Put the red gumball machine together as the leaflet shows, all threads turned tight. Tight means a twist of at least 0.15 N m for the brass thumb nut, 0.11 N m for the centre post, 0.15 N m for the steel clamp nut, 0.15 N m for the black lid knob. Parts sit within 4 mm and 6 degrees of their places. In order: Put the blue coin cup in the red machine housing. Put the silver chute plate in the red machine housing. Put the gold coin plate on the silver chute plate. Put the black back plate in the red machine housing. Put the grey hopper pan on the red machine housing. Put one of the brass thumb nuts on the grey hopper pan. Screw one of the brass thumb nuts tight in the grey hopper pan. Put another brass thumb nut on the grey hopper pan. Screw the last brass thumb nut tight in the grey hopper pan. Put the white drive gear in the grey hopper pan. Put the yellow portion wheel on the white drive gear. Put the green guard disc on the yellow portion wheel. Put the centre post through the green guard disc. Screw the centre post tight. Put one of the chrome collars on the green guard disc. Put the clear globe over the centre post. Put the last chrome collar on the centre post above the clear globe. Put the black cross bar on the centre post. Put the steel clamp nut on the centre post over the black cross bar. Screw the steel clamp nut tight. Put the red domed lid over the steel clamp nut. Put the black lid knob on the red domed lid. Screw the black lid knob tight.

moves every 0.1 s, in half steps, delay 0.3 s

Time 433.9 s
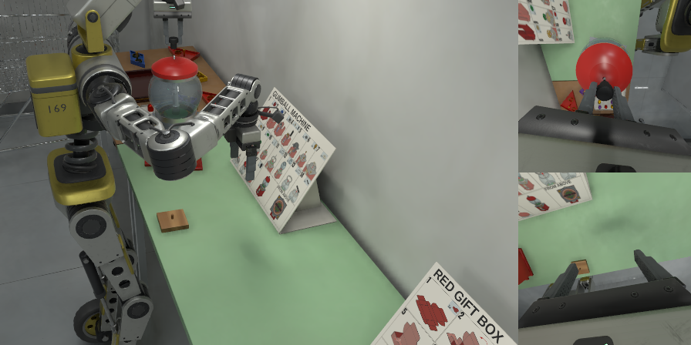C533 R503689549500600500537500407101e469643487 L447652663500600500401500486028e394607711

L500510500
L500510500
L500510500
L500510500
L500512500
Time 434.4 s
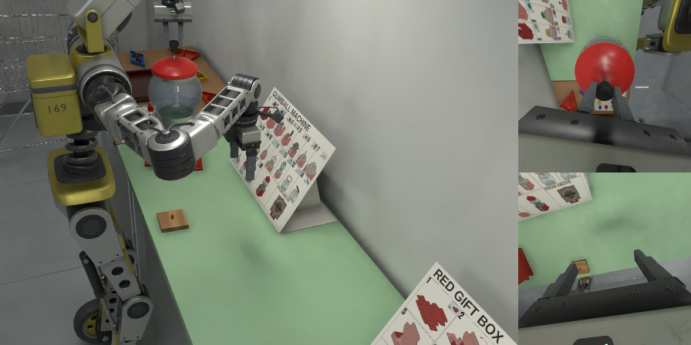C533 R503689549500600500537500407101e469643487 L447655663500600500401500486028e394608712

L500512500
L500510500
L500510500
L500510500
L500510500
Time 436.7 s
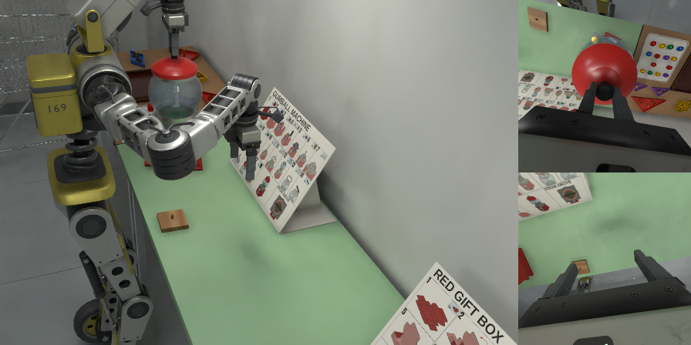C533 R503690549500600500537500407101e469643487 L447659663500600500488500599028e400619716

L500500500502610500500
L500502500504610499500
L500502500504610499500e511516504
L500500500502610500500
L500500500502610500500
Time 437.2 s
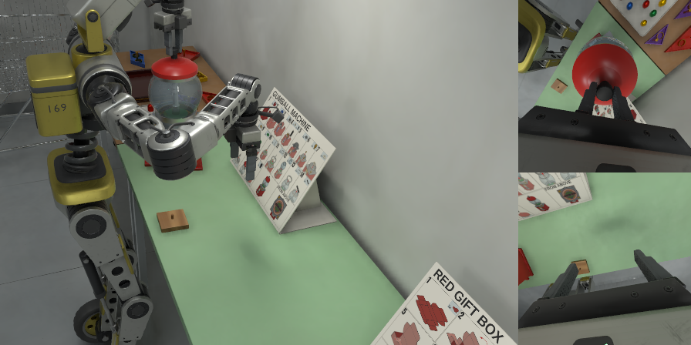C533 R503689549500600500537500407101e469643487 L447659663500600500579500561028e404624718

L500500500500610500500e507516505
L500500500500610500500e496498501
L500500500500610500500
L500502500500610500500e502508502
L500500500500610500500e498500500
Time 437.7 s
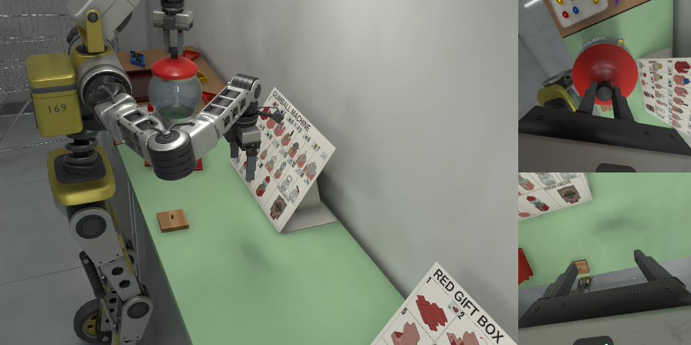C533 R503689549500600500537500407101e469643487 L447659663500600501593500462028e406627718

L500500500500610500500
L500500500500612500500e498498500
L500500500500612500500
L500500500500610500500e504508501
L500500500500602502500
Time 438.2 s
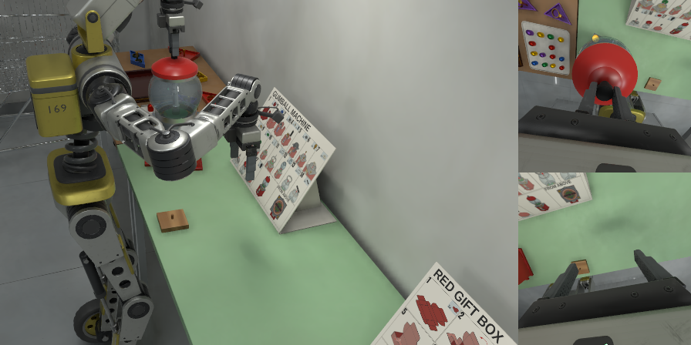C533 R503689549500600500537500407101e469643487 L447659663501600500513500401028e406628718

L500500500500564500500
hold
hold
hold
L500500500500502500510
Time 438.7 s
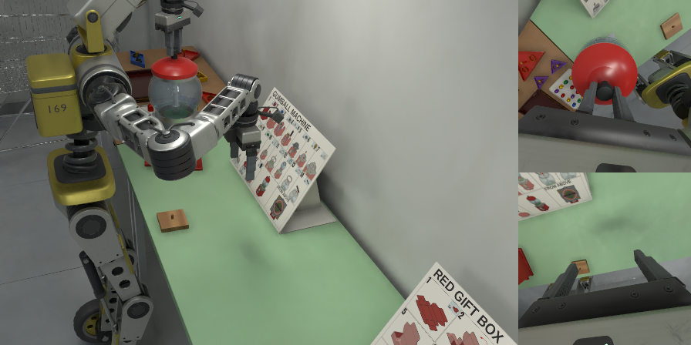C533 R503689549500600500537500407101e469643487 L447659663501600500446500416028e408630718

hold
hold
hold
hold
hold
L500500500500474500500
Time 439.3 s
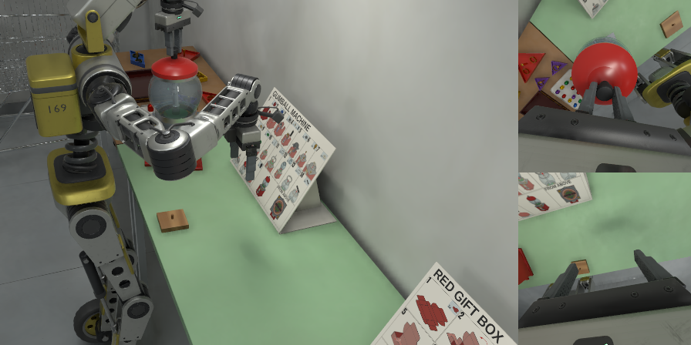C533 R503689549500600500537500407101e469643487 L447659663501600500446500416033e408630718

L500500500500428500500e491484498
L500500500500398500500
L498500500500388500500
L500500500498386500500e485482499
L500500500498386500500
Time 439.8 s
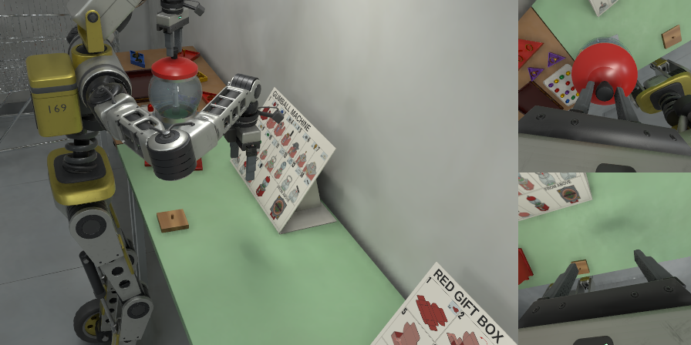C533 R503689549500600500537500407101e469643487 L447659663501600500478500402038e406628718

L500500500498388500500e485480497
L500500500500388500500
L500500500500386500500
L500500500498388500500e487482494
L500500500498388500500
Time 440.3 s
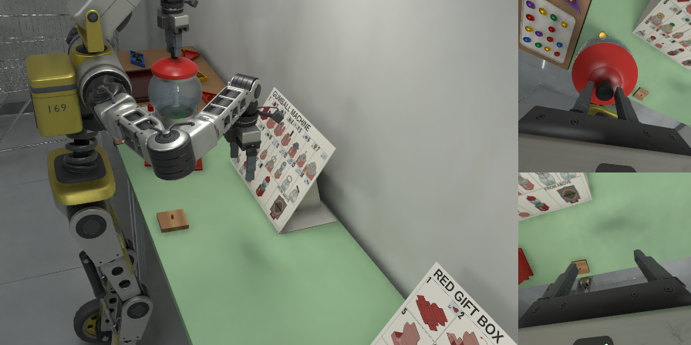C533 R503689549500600500537500407101e469643487 L447660663500600500575500434038e403623718

L500500500500386500500
L500500498500386500500e487480494
L500500500498388500500
L500500500498388500500e484480493
L500500500500388500500
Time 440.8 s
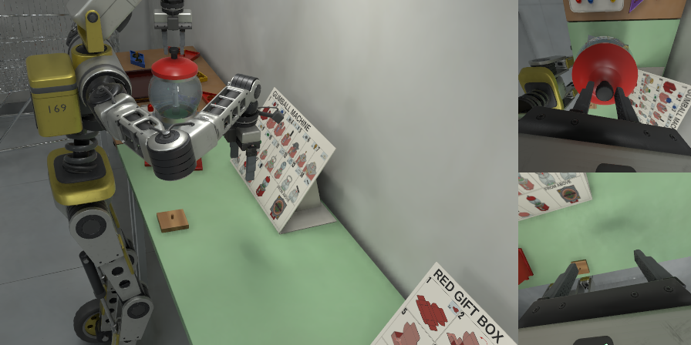C533 R503689549500600500537500407101e469643487 L447660663500600500594500535038e399618716

L500500500500388500500
L500500500500386500500e486480493
L500500500500386500500
L500498500500388500500
L500500500498388500500e485476487
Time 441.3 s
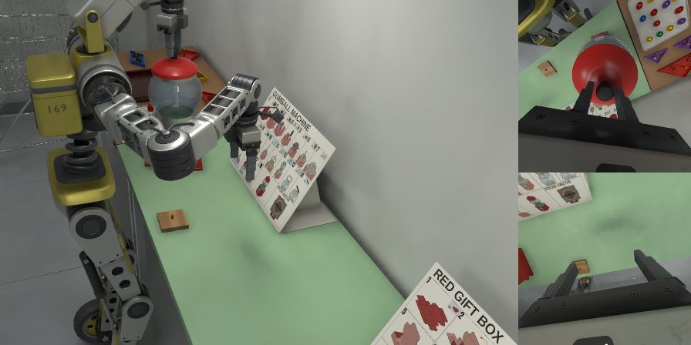C533 R503689549500600500537500407101e469643487 L447660663501600499515501599038e396613714

L500500500498388500500
L500500500500412500500
L500500500500458500500
L500500500500490500500
hold
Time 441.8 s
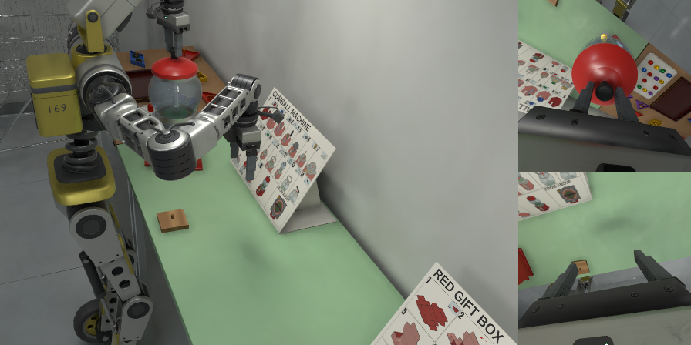C533 R503689549500600500537500407101e469643487 L447660663501600500422501563038e392607711

hold
L500500500500500500462
hold
hold
hold
L500500500500526500500
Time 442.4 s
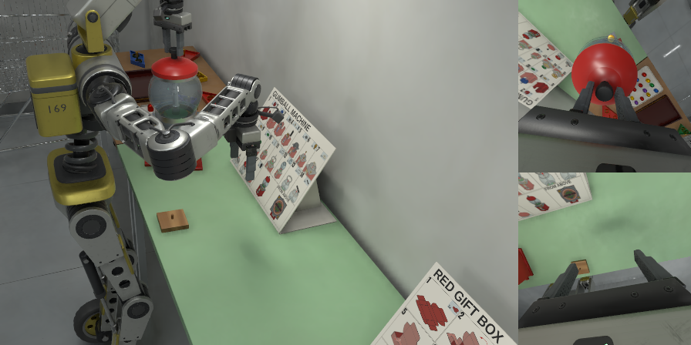C533 R503689549500600500537500407101e469643487 L447660663501600500416501554029e392607711

L500500500500572500500
L500500500502602500500e510518510
L500500500502612500500
L500500500502612500500
L500500500502612500500e512516508
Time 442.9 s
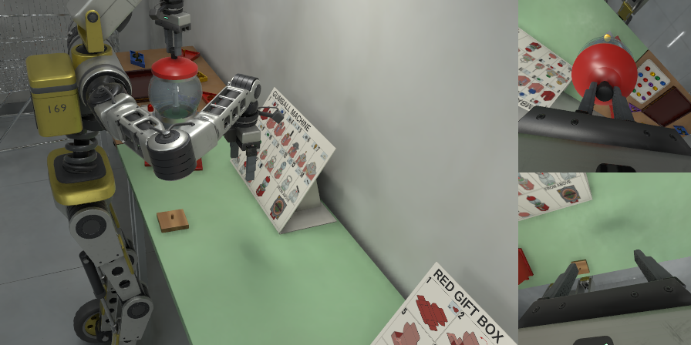C533 R503689549500600500537500407101e469644487 L447660663501600500440501580028e394610713

L502500500502614500500
L502500500502614500500
L502500500502612498500e511516506
L500500500504612497500
L500500500504614497500
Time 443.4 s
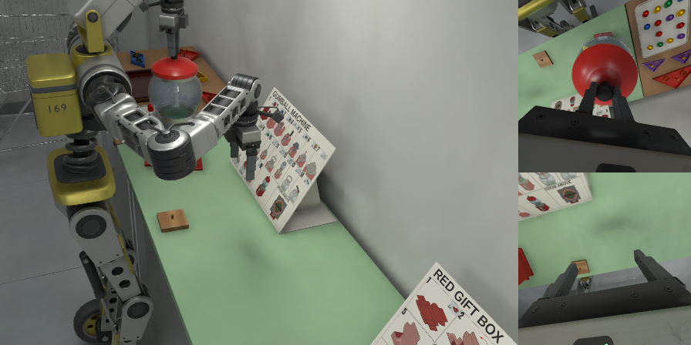C533 R503689549500600500537500407101e469643487 L447660663500600499541501591028e398616715

L500500500502614498500e511516504
L500500498502612498500
L500500498501614496500
L500500498501614496500e509516504
L500500498500612498500
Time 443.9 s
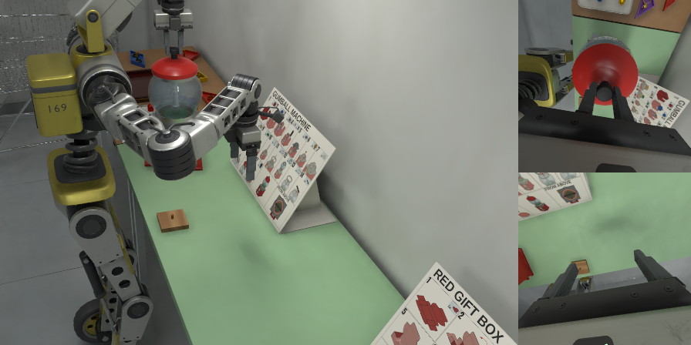C533 R503690549500600500537500407101e469643487 L447660663500600499600500508028e401620717

L500500498500612498500
L500500498500614498500e507518505
L500500498500614498500
L500500498500614500500
L500500500500612500500e509516502
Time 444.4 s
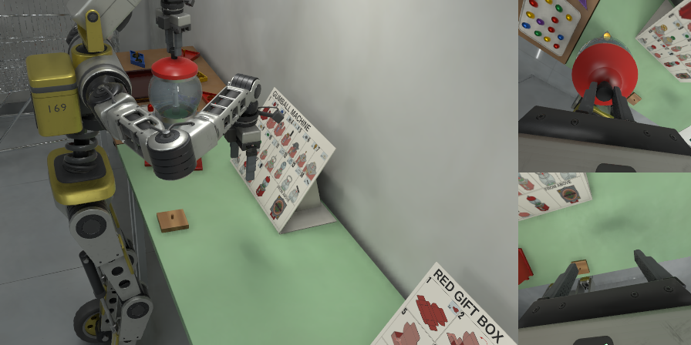C533 R503690549500600500537500407101e469643487 L447660663500600500555500416028e404625718

L500500500500612500500
L500500500500588500500
L500500500500542500500
hold
hold
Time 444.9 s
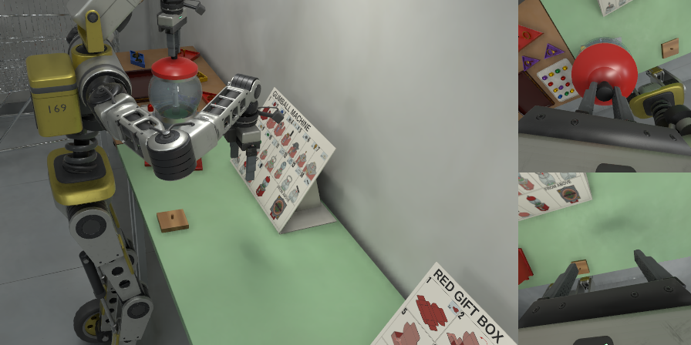C533 R503689549500600500537500407101e469643487 L447660663501600500455500411028e407630719

L500500500500500500510
hold
hold
hold
L500500500500492500500
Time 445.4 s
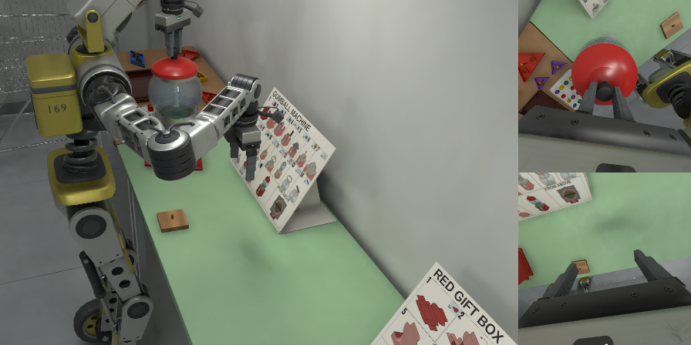C533 R503689549500600500537500407101e469643487 L447660663501600500446500416038e408630719

L500500500500454500500
L500500500500410500500e489482498
L498500500500390500500
L498500500498388500500e483478497
L500500500498388500500
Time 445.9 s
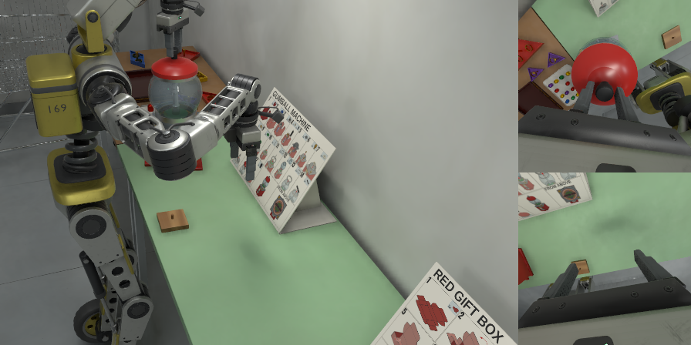C533 R503689549500600500537500407101e469643487 L447660663501600500478500402038e407628718

L502500500498386500500
L500500500498386500500e487482496
L500500500500388500500
L498500500500388500500
L500500500498388500500e487480494
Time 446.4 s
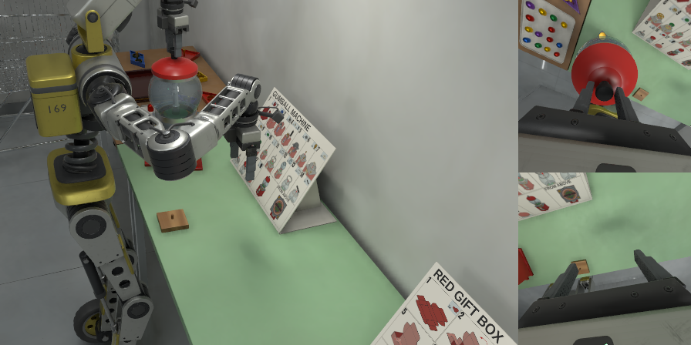C533 R503689549500600500537500407101e469643487 L447660663501600500575499434038e403623718

L500500500498386500500
L500498500500386500500
L500500500500388500500e489482494
L500500500498388500500
L500500500498386500500
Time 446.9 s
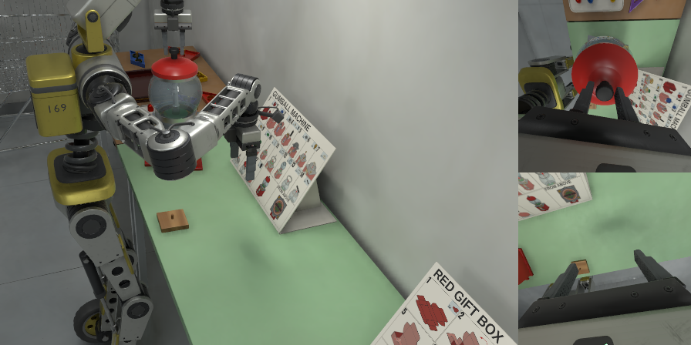C533 R503689549500600500537500407101e469643487 L447660663500600500594500534038e400618716

L500500500500386500500e486478491
L500500500500388500500
L500500500500388500500
L500500500498388500500e488478490
L500500500498388500500
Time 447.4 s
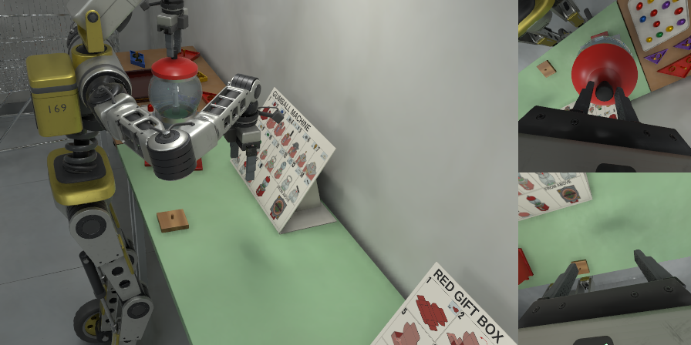C533 R503690549500600500537500407101e469644487 L447660663501600500515500599038e396613714

L500500498500386500500
L500500500500394500500e487476484
L500498500500436500500
L500498500500478500500
hold
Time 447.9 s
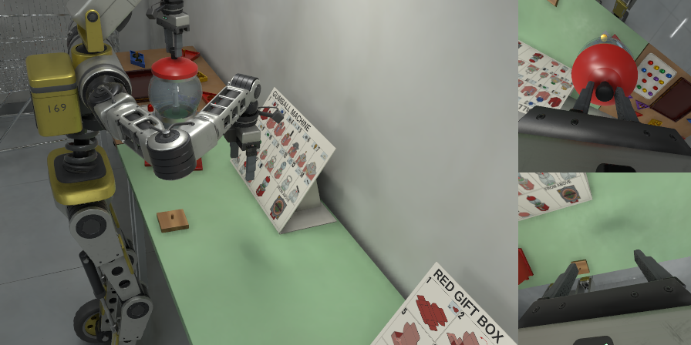C533 R503690549500600500537500407101e469643487 L447660663501600500422501562038e393607711

hold
L500500500500500500462
hold
hold
hold
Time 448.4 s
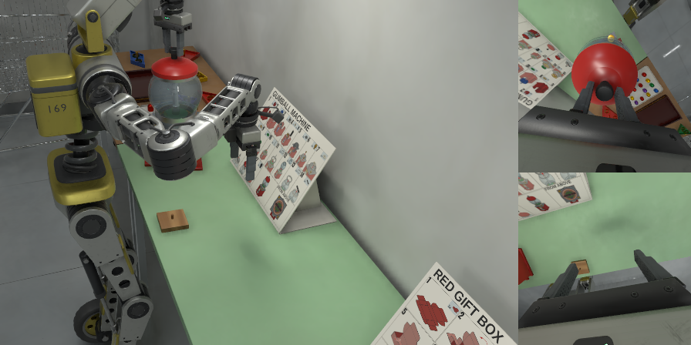C533 R503689549500600500537500407101e469643487 L447660663501600500416501554034e392606711

L500500500500508500500
L500500500500548500500
L500500500500590500500
L500500500500610500500
L500500500502612500500e512518510
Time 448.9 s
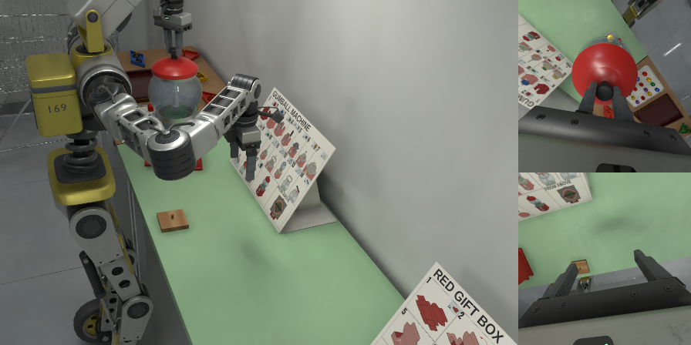C533 R503689549500600500537500407101e469643487 L447660663501600500425501566028e393608712

L500500500502612500500
L500500500502612500500
L500500500502614500500e511516506
L500500500502614498500
L500500500504612497500
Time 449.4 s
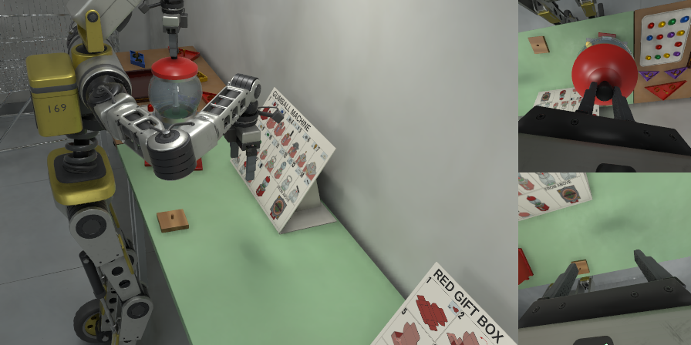C533 R503689549500600500537500407101e469643487 L447660663500600499520501598028e397614715

L500500500504612497500e511514506
L500500500504614497500
L500500500504614497500
L500500500502614498500e509516504
L500500500502612498500
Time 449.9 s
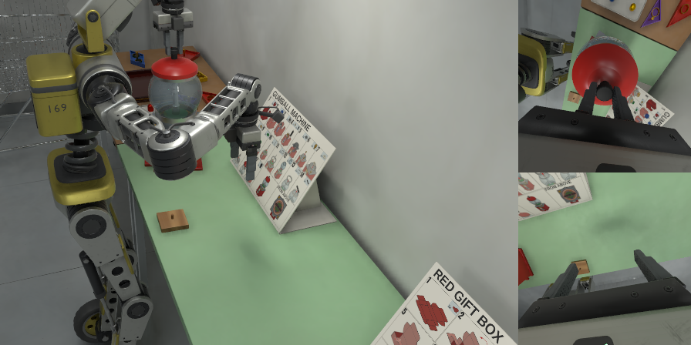C533 R503689549500600500537500407101e469643487 L447660663500600499596500529028e400619717

L500500500501612496500
L500500500500614498500e507518505
L500500500500614498500
L500500500500612498500
L500500500500612500500e507516505
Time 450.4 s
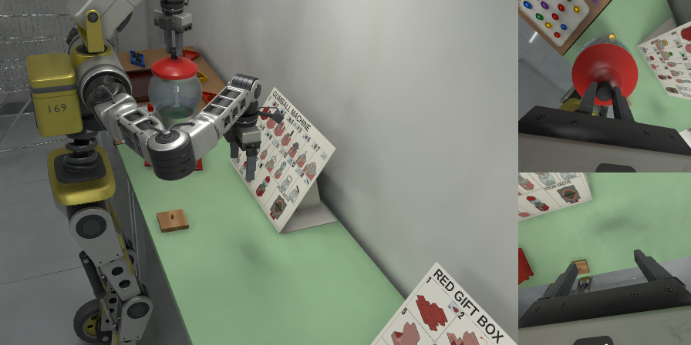C533 R503690549500600500537500407101e469643487 L447660663500600501571500430028e403624718

L500500500500612500500
L500500500500614500500
L500500500500606500500e509516502
L500500500500566500500
hold
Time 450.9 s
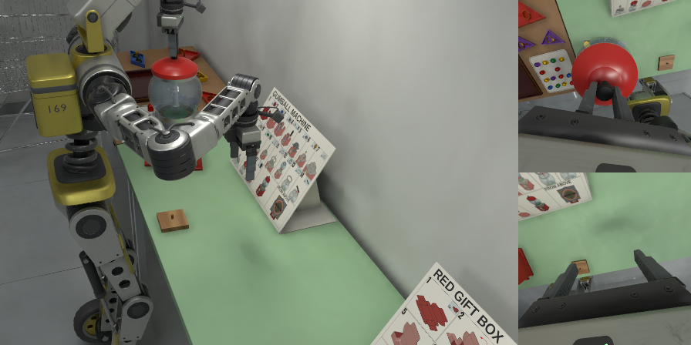C533 R503689549500600500537500407101e469643487 L447660663501600500473500404028e407629718

hold
hold
L500500500500500500510
hold
hold
hold
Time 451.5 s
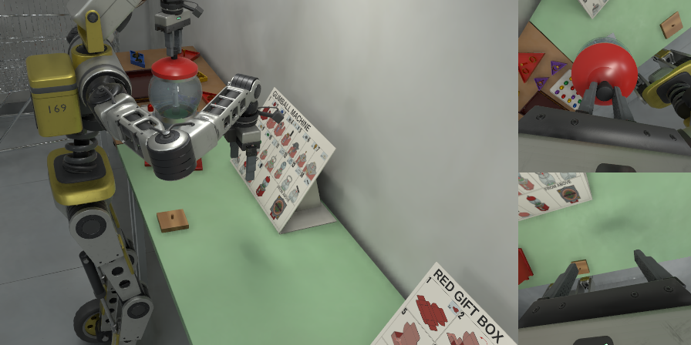C533 R503689549500600500537500407101e469643487 L447660663501600500446500416028e407630719

L500500500500474500500
L500500500500430500500
L500500500500398500500
L500500500498388500500e485480499
L500500500498386500500
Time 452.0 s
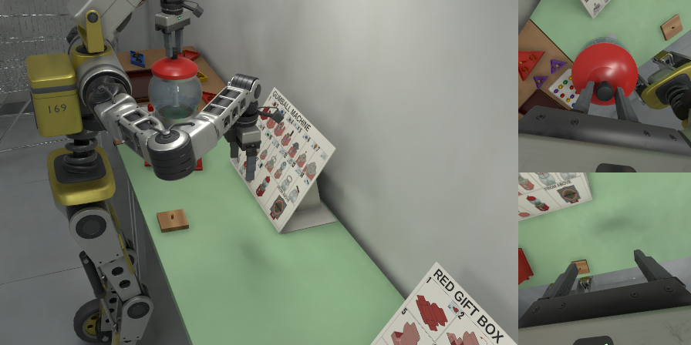C533 R503689549500600500537500407101e469643487 L447660663501600500459500409038e407629718

L500500500498386500500
L500500500498388500500e485480497
L500500500498388500500
L498500500500388500500
L500500500500388500500e489482494
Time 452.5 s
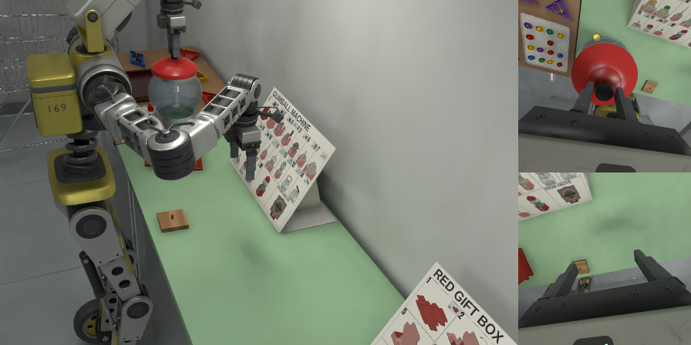C533 R503689549500600500537500407101e469643487 L447660663501600500560499420038e403624718

L500500498498386500500
L500500498498386500500
L500500500498388500500e487480494
L500500500498388500500
L500500500498388500500
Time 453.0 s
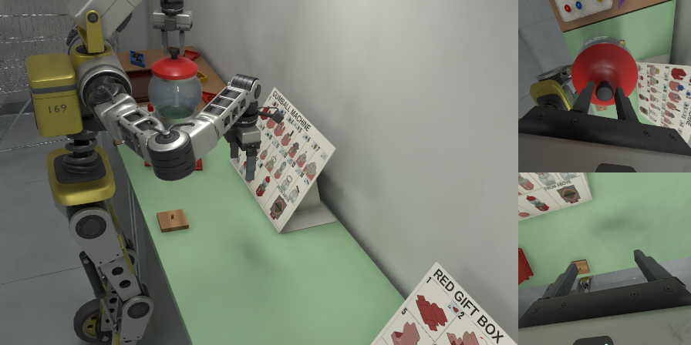C533 R503690549500600500537500407101e469644487 L447660663501600500599499514038e400620717

L500500500500386500500e488480492
L500500500500386500500
L500498500498388500500e486478491
L500500500498388500500
L500500500498388500500
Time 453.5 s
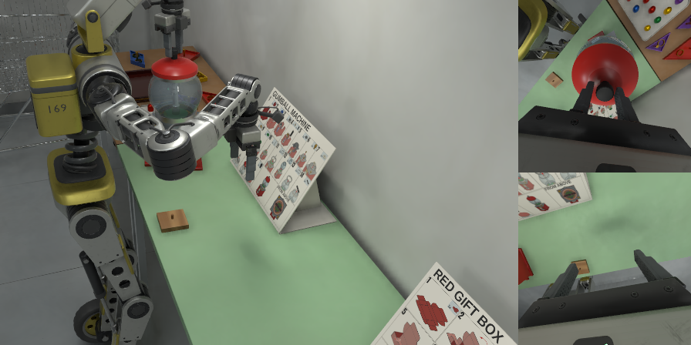C533 R503689549500600500537500407101e469643487 L447660663501600500535500593038e397614715

L500500500498388502500e487478488
L500500500498386502500
L500500500500412500500
L500500500500458500500
hold
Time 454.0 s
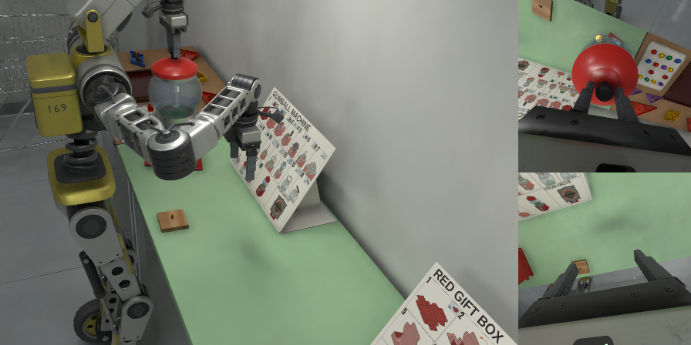C533 R503690549500600500537500407101e469643487 L447660663501600499435501576038e393608712

hold
hold
L500500500500500500462
hold
hold
hold
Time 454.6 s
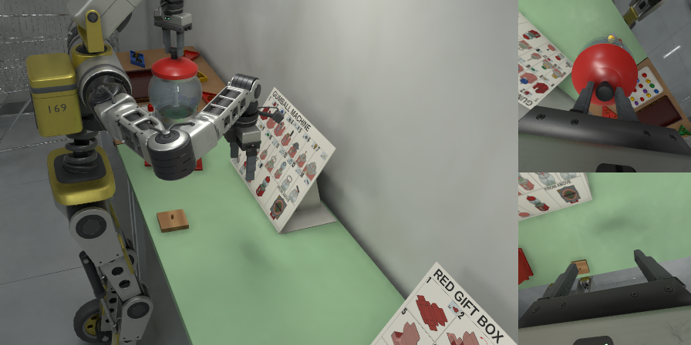C533 R503689549500600500537500407101e469643487 L447660663501600499416501554038e393607712

L500500500500526500500
L500500500502572500500e505510507
L500500500502602498500
L500500500502612498500
L502500500502614498500e512520510
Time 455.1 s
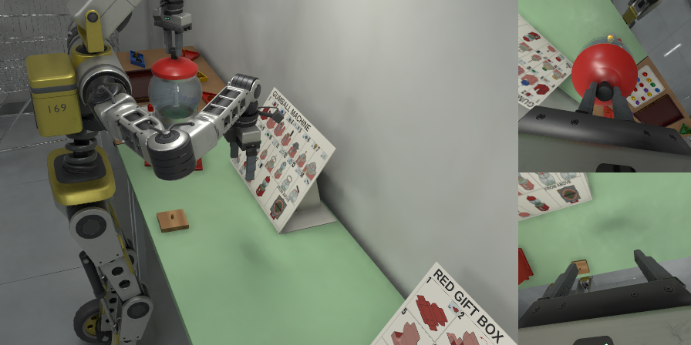C533 R503689549500600500537500407101e469643487 L447660663501600499425501566028e393609712

L502500500502612498500
L502500500502612498500
L502500500502614498500e509516506
L502500500502614498500
L502500500502612498500
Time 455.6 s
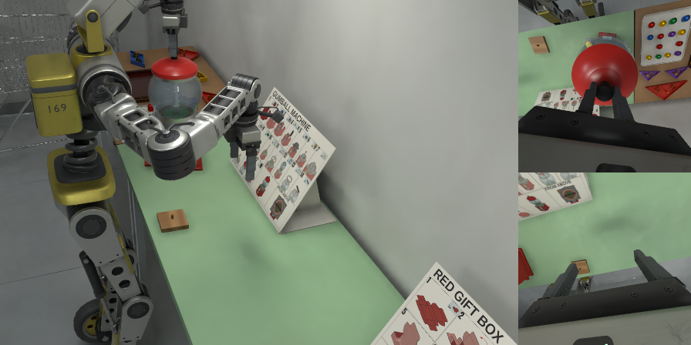C533 R503689549500600500537500407101e469643487 L447660663501600499520501598028e397615715

L502500498504612497500e511514506
L502500498503614495500
L500500498501614496500
L500500498501612496500e507516505
L500500498499612496500
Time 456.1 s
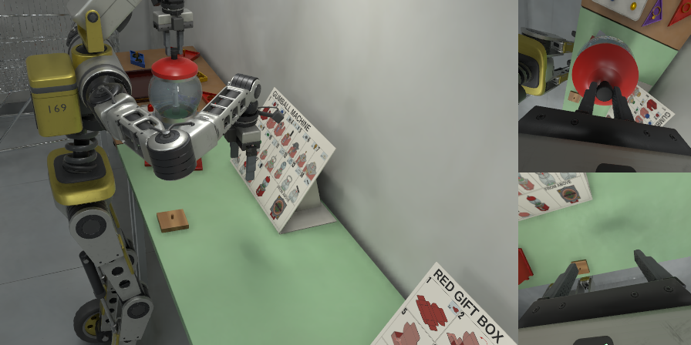C533 R503689549500600500537500407101e469643487 L447660663500600499596501529028e400619717

L500500498499614496500
L500500498499614496500e507518505
L500500498499614496500
L500500498497614496500
L500500498498612498500e507518505
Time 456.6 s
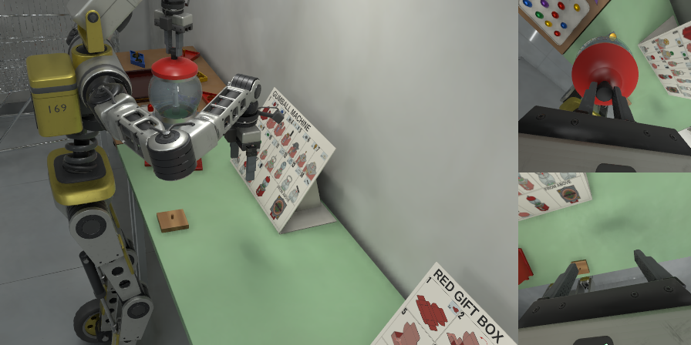C533 R503690549500600500537500407101e469644487 L447660663500600500571500430028e404624718

L500500498498612498500
L500500498498614498500
L500500500500588500500e505512503
L500500500500542500500
hold
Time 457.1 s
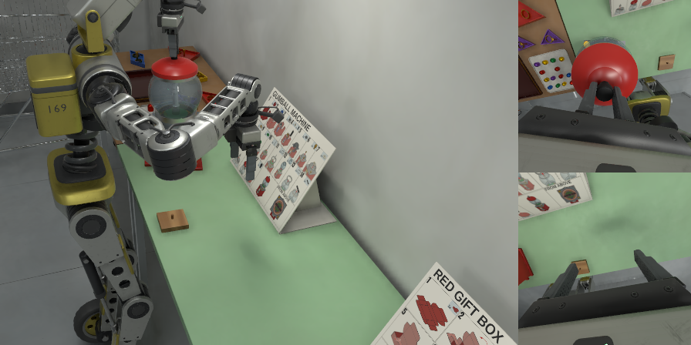C533 R503689549500600500537500407101e469643487 L447660663501600500473500404028e407630719

hold
L500500500500500500510
hold
hold
hold
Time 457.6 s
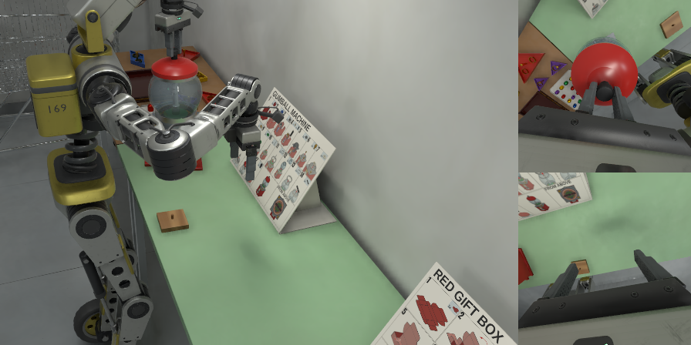C533 R503689549500600500537500407101e469643487 L447660663501600500446500416028e407630719

L500500500500492500500
L500500500498452500500
L500500500498410500500
L500500500500390500500e486482501
L500500500500388500500
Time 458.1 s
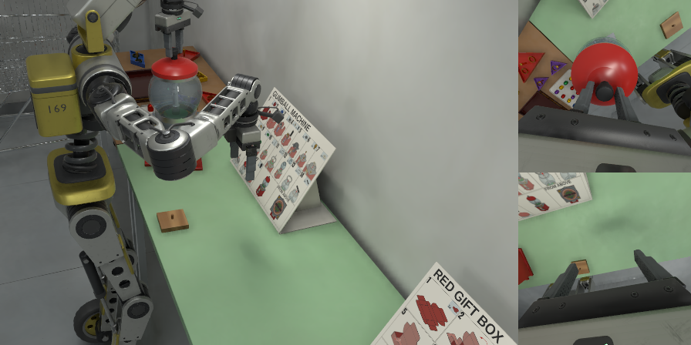C533 R503689549500600500537500407101e469643487 L447660663501600499452500412038e407629719

L500500500498388500500
L498500500498386500500e485480497
L500500500498386500500
L500500500498388500500
L500500500498388500500e489482494
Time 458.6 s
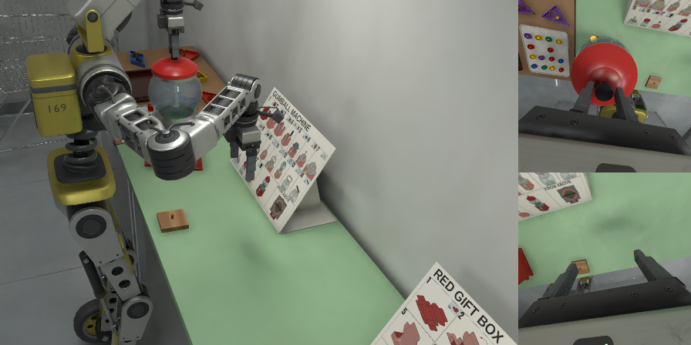C533 R503689549500600500537500407101e469643487 L447660663501600499550499413038e403625718

L500500500500386502500
L500500500500386502500e489478494
L500500500500388500500
L500498500500388500500
L500500500498388500500e486480493
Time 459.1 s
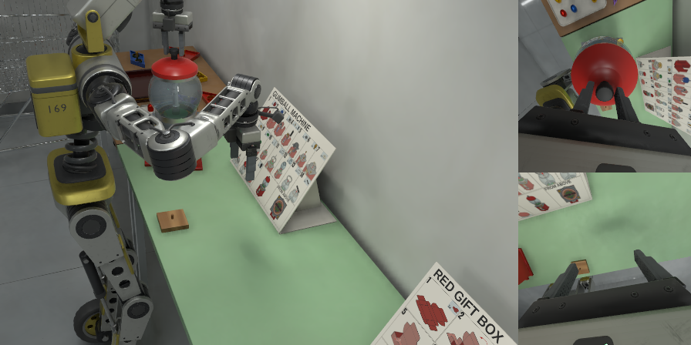C533 R503689549500600500537500407101e469643487 L447660663501600500600499503038e400619717

L500500500498386500500
L500500500500386500500
L500500500500388500500e488480492
L500500500500388500500
L500500500500388500500
